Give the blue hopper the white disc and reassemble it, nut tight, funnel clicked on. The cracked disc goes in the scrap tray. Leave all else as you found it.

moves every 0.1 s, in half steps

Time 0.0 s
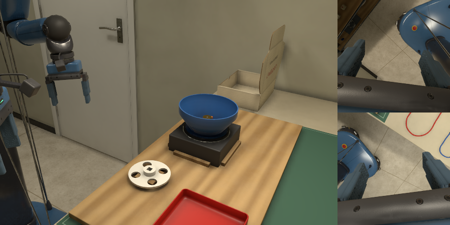C527 R423589372510599495518493402094e352559411 L426604469508599492400508496094e364555528

hold
B502503504
B507512513
B514524525
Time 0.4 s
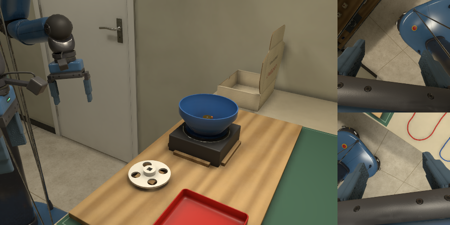C527 R428588374511599495520493402094e355559411 L429604471509599492401509493094e365555529

B520535537
B525544546
B528551552
B529554556
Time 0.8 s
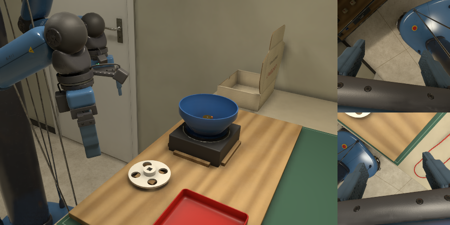C527 R467589389511599497534493406094e385559415 L454604486510599494403508479094e379555533

B529553557
B527550554
B524545548
B519536539
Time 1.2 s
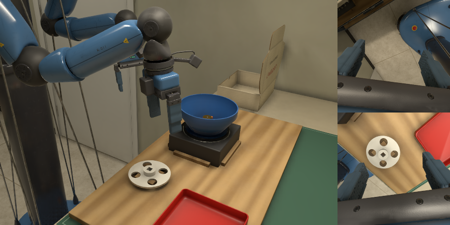C527 R505589413511599498549493413094e421559425 L476604506510599495407508464094e395555541

B515526529
B509515517
hold
hold
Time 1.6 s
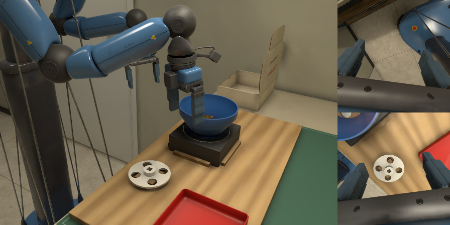C527 R514589421511599498552493415094e433559431 L481605512510599495409508460094e401555544

hold
hold
hold
hold
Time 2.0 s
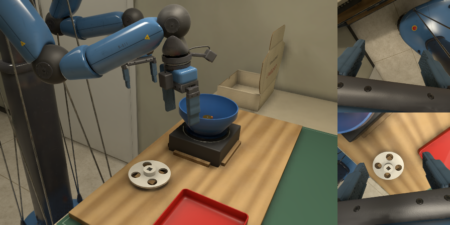C527 R512588419511599499552493415094e432559430 L479604511511599496409508460094e400555544

hold
hold
hold
hold
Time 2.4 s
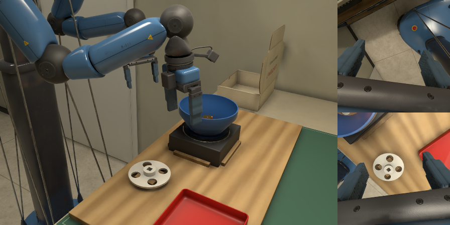C527 R513589420511599499552493415094e432559430 L480604512511599496409508460094e400555544

R497508511509492492460 L513492471489506497460
R498518524517484485460 L533488442476512496460
R496526533520482483460 L544484426472514496460
R494530536521482480460 L547480415472512496500
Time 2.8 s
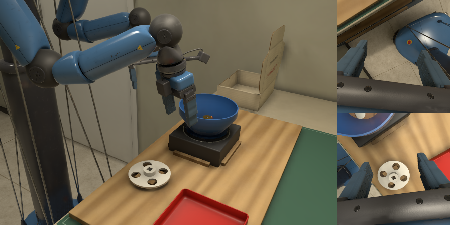C527 R512593425521597512561497421071e427562430 L487601499512597479406505467080e406559542

R492532537522484479460 L546478411471512494460
R491532538522488479460 L545476412471512494462
R490530541524490478460 L545476412472512496500
R490532541523492477460 L547476413472514496500
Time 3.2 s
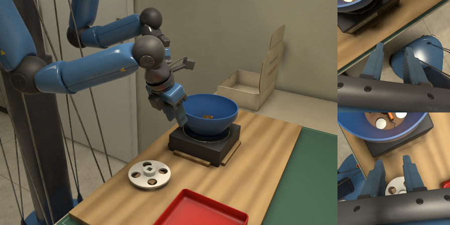C527 R510600434534589531568499427025e415567431 L497596479512590458403501475035e420566539

R492532540523496477468 L547476413471514494500
R491530538523498477500 L546476414471512494500
R491528536523500477500 L546476414472510496500
R492524533523504477500 L545476416470512497500
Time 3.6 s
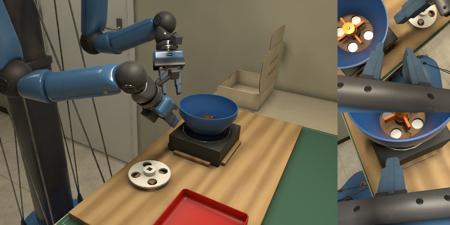C527 R508607442549574545568500427000e403570433 L507591460510578438401500484035e433570533

R495518526523508477500 L538478428469512495500
R498512520520508479500 L531482444472510496500
R499506510512506486500 L516490469483506499500
L505496492
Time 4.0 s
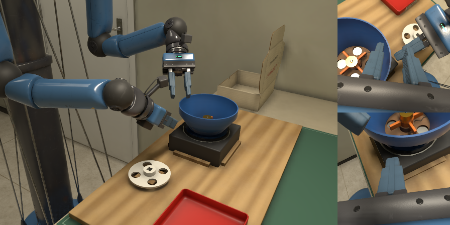C527 R508609446560562551564500424000e395571434 L513588449507567426400500491035e441571529

L500498500
hold
R502502503 L500504500
R514514515 L501526502499498498500
R523528523 L500546504
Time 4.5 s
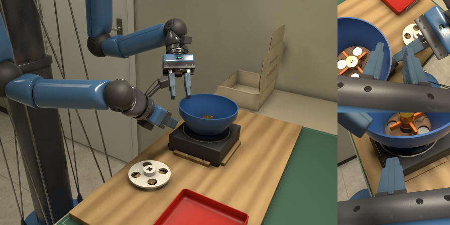C527 R509610447560562551565500424000e396571434 L513590450508567426401500490035e440571529

R522532521 L500552504
R516530514 L499544503
R507526507 L500526500
R501520502
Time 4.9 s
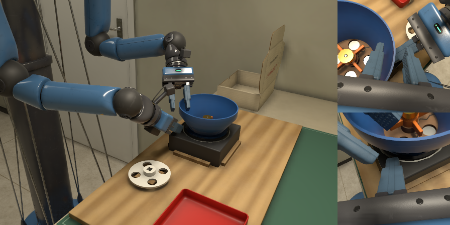C527 R513616451561561551564500424000e399570434 L513600450508567426401500490035e438571530

R496518500
hold
hold
hold
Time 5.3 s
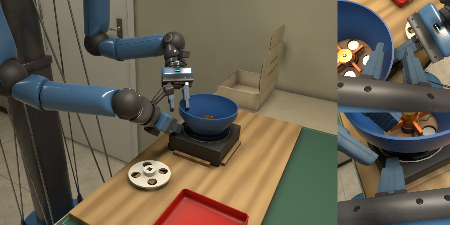C527 R513616451561560551564499423000e399570434 L512599450508567426401501490035e438571530

hold
hold
hold
L504500500
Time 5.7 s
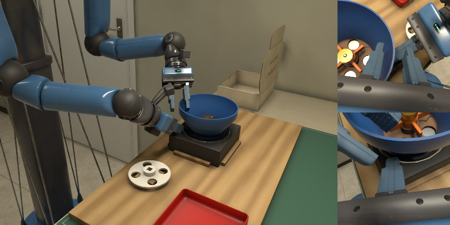C527 R513616451561560551564499423000e399570434 L513599450508567426401500490035e438571530

L506500499
hold
hold
hold
L502500499500500500466
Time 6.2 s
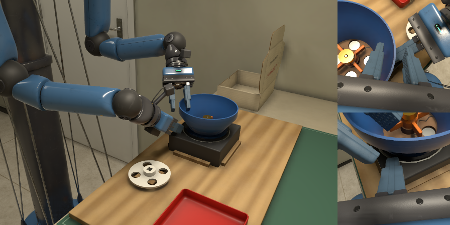C527 R513616451562560551564499423000e399570434 L513599450508567426401500490035e438571530

hold
hold
hold
hold
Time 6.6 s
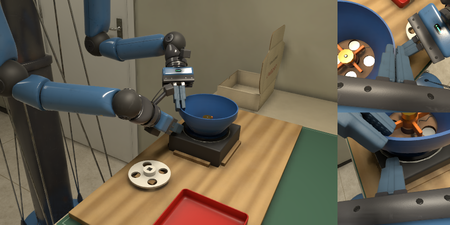C527 R513616451562560551564499423000e399570434 L513599450508566426401500490005e438571530

hold
L502498499
L502492499
L502484499
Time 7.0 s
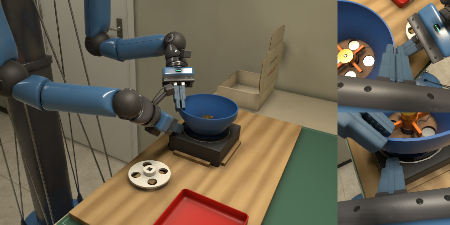C527 R514616451562560551564499423000e399571434 L513599450508567426401500490005e438571530

L503478501
L503478501
L502484499
L502488499
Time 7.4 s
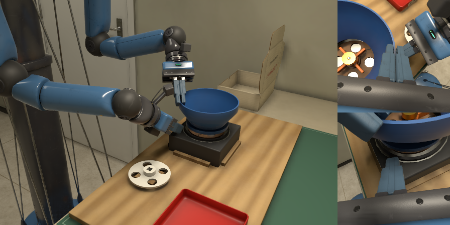C527 R513616451561560551564499423000e399570434 L513594450508566426401500490005e439571529

L504496500502500499500
hold
hold
R496518500
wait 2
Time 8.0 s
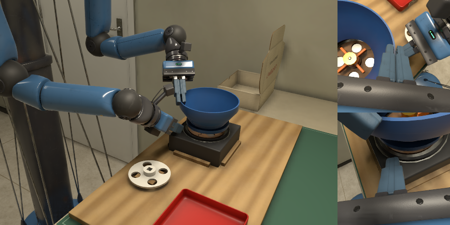C527 R513616451561560551564499423000e399570434 L513594450508567426401501490005e439571529

L500502500
hold
hold
hold
R486486492495500508540 L504468500
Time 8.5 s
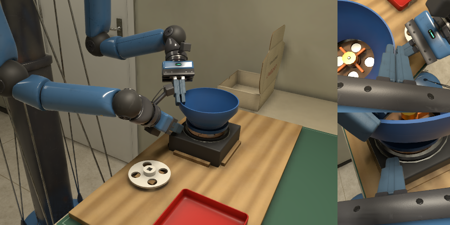C527 R513616451561560551564499423000e399570434 L513594450508567426401500490005e439571530

R477458486493502511540 L508438505499498498500
R483446484488506514540 L518442529499486498500
R484458486481510523540 L530460557499474498500
R488468491479514527528 L538480573500466500500
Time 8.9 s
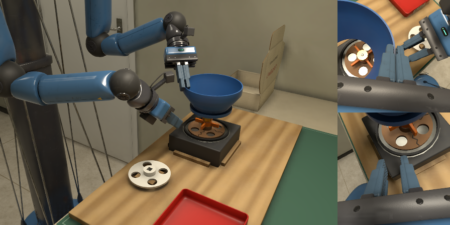C527 R510608448557569545562500422025e398571435 L516584454514567427402501482005e438571529

R489478493480516529500 L542494580500464500500
R494484494480514529500 L546500582499464498500
R501486495481514530500 L546502582499462498500
R509488499483514529500 L545504581500462500500
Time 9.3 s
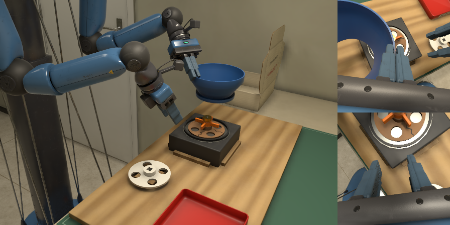C527 R508603446542587525551500414046e406569435 L526583474535566434412500453005e432570528

R518488503483514529500 L542508577500464500500
R535492511484514531500 L529508551502476499500
R548494517485512530500 L510506520
R534496514491508520500
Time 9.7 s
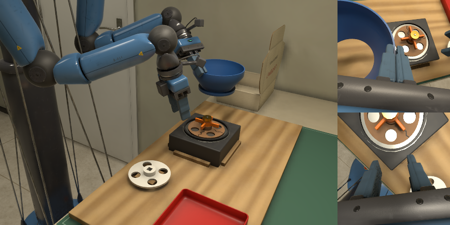C527 R515601448522597510542500409046e424563438 L532584485546567441421500438005e430569526

hold
R499500498
hold
hold
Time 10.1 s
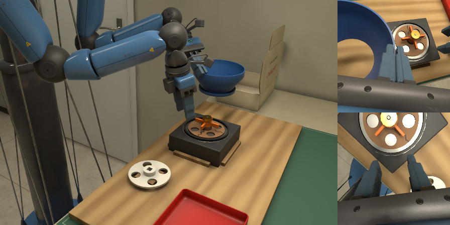C527 R517601449519598509541500409046e427562439 L532584485546567441421500438005e430569526

hold
L499500503
L499498503
hold
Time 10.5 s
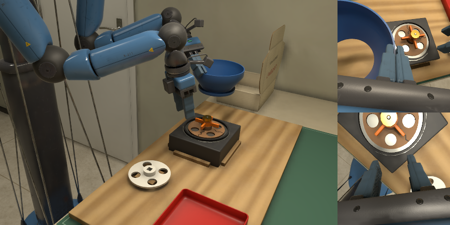C527 R517601449520598509541500409046e427562439 L532584485546567441421500438005e429569526

hold
hold
R498498501
Re500508500 L500498500e503510501
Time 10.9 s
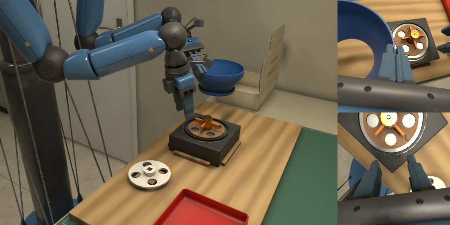C527 R517601449520598509541500409046e427562439 L532584485546567441421500438005e429569526

R500498500e504518500 Le507522500
Re507526500 Le512532500
Re507528500 Le513536499
Re510530501 Le516538500
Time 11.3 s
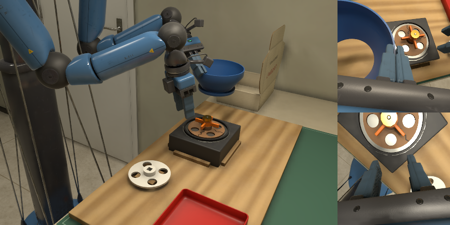C527 R517601449520598509541500409046e429567439 L532584485546567441421500438005e432576526

R500500500e510528501 Le516536500
Re507524500 Le515532498
R498500501e505518501 L498500501e511524498
Re503510501 Le506514499
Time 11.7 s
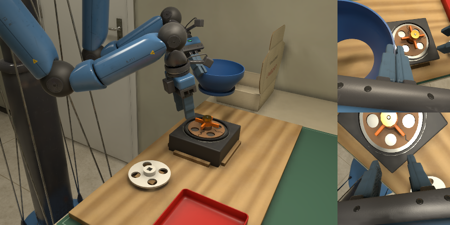C527 R517601449520598509541500409046e430572439 L532584485546567441421500438005e435582526

L500498500
hold
hold
hold
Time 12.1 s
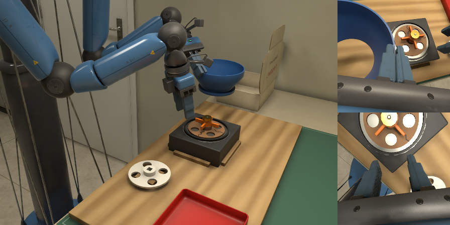C527 R517601449520598509541500409046e431573439 L532584485546567441421500438005e435583526

R515502505498502504500 L526508500500488500500
R530502510496504509500 L553520498500478500500
R543500516494506513500 L569536498499474498500
R549502519493506516500 L570552499499472498500
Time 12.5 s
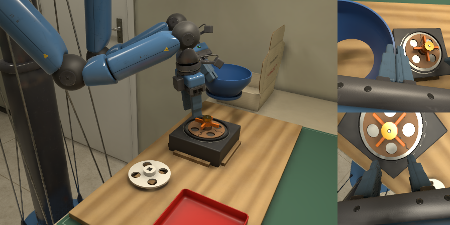C527 R524602451512599505538500407046e438568441 L544590485554566449432499427005e439583526

R551502518493506516500 L547568500502480499500
R548500517495506515500 L523576500502488499500
R537498515496506512500 L507578500
R525498510496504509500 L498574501
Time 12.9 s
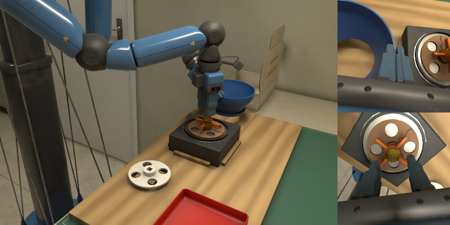C527 R533602455501600501534500406046e453555444 L549607485558566453438499422005e438583526

R513498506 L497560502
L498540501
L498518501
hold
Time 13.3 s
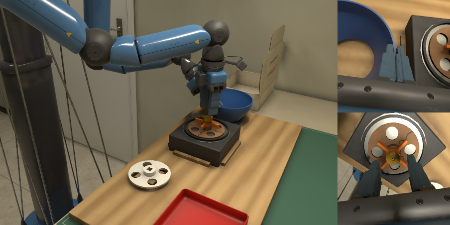C527 R534602455500600500533500406046e456552445 L549614485558566453438499422005e436583527

L498500501
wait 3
R501500502
hold
hold
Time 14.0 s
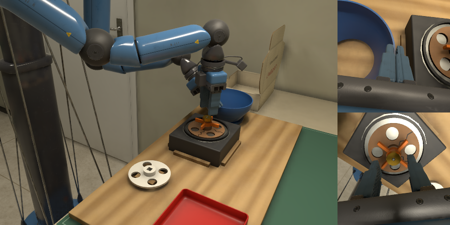C527 R535602455500600500534500406046e456552445 L549614485558566453438499422005e436583527

R500500500
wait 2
R500518500 L500500500500500500525
R497534499
R497538499
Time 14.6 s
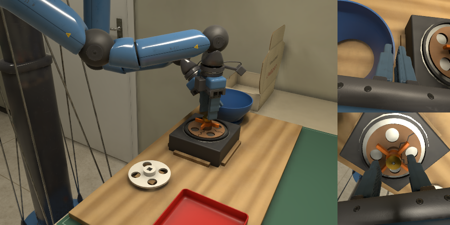C527 R534607455500600500534500406046e455552445 L549614485558566453438499422018e436583527

R498534501
R500520500
hold
hold
hold
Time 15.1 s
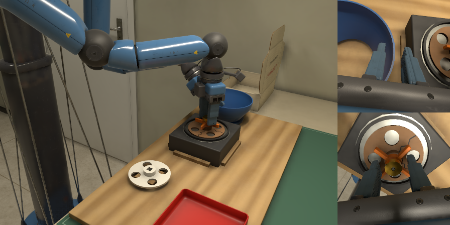C527 R534610455500600500534500406046e455552445 L549614485558566453438499422030e436583527

hold
R498500501500500500460
R498500501500500500460
R500500500500500500460
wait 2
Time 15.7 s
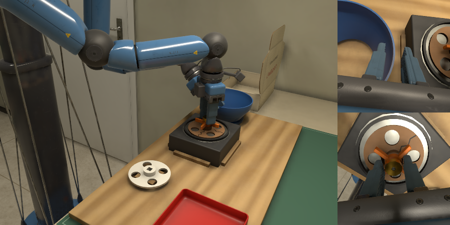C527 R534611455500600500534500406034e455552445 L549614485558566453438499422030e436583527

R500498500500500500466
hold
hold
R500498500500478500500 L500480500
R500498500500436500500 L500448500
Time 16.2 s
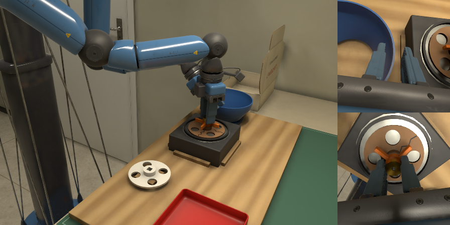C527 R534610455500600500539500408026e455552445 L549613485559566453438499422030e436583527

R499498498500406500500 L491436505500508500500
R499498498499398498500 L478442511500524500500
R499498498499396498500 L472460515500534500500
R499498498500396500500 L468478517500536500500
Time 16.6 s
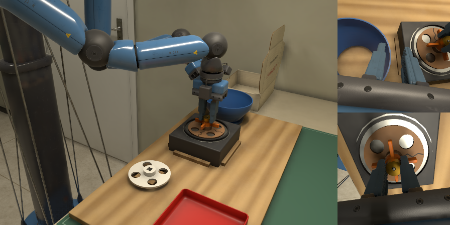C527 R534610456500600500591500459025e455552445 L545601487551566445427500432030e438583525

R499498498500396500500 L467490518501536502500
R501498497499396498500 L467494518500538500500
R501498497499398498500 L467496518500538500500
R501498497499398498500 L468496520500536500500
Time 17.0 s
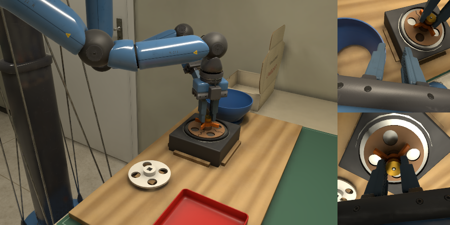C527 R534610456500600500594500535025e455552445 L538599491534566433411500455030e442584524

R502498499499396498500 L469496519501534502500
R502498499499396498500 L471496518503532501500
R502498499500398500500 L480498513502524499500
R502498499500398500500 L491498505
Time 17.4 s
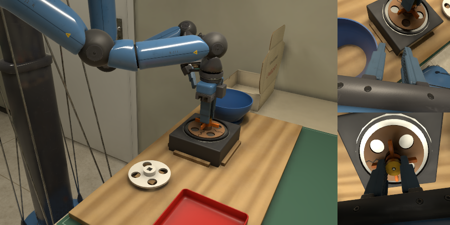C527 R534610456500600500550500586025e455552445 L532598495519567428403500475030e446584524

R502498499501396497500
R502498499502396499500
R502498499500398500500
R503498501500398500500
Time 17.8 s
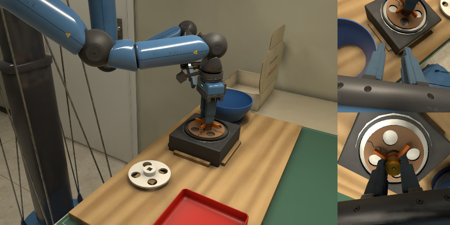C527 R534610455500600500466500594025e455552445 L532598495517567428403500477030e447584524

R503498501502396499500
R503498501502396499500
R503498501500396500500
R501498502500398500500
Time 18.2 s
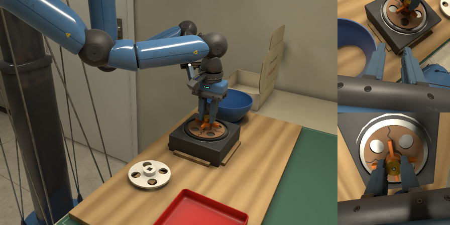C527 R534610455500600500409500542025e455552445 L532598495518567428403500477030e447584524

R501498502502398499500
R501498502502396499500
R501498502500396500500
R501498502500398500500
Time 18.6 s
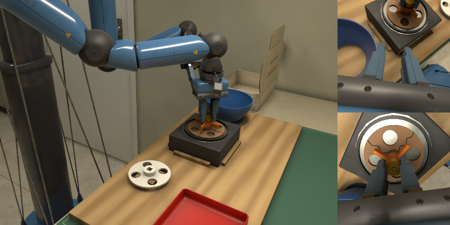C527 R534610455500600500406500466025e455552445 L532598495517567428403500477030e447584524

R501498502500398500500
R500498500500396500500
R500498500500396500500
R498498501500398500500
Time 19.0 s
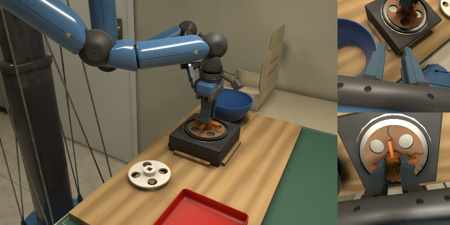C527 R534610455500600500457500410025e455552445 L532598495518567428403500477030e447584524

R498498501500420500500
R498498501500462500500
R498498501500490500500
hold
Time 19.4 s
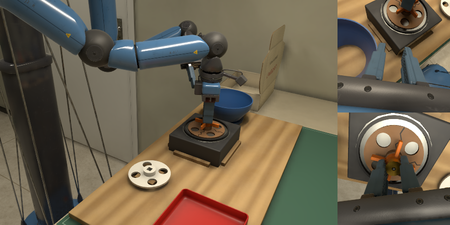C527 R534610455500600500492500400025e455552445 L532598495517567428403500477030e447584524

hold
hold
R500498500500500500511
hold
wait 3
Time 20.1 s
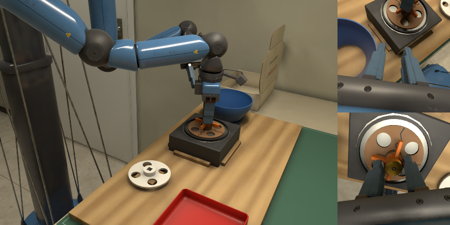C527 R535610455500600500492500400036e455552445 L532598495518567428403500477030e447584524

hold
R497500499500508500500
R497500499500548500500
R500500500500588500500
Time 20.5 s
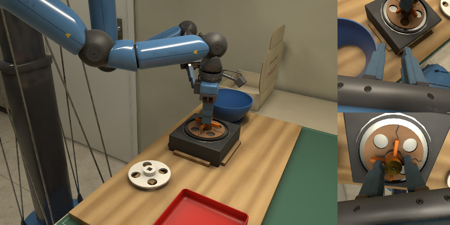C527 R534610455500600500477500403036e455552445 L532598495517567428403500477030e447584524

R500500500500606500500
R500500500500610500500
R500500500500610500500
R500498500500610500500
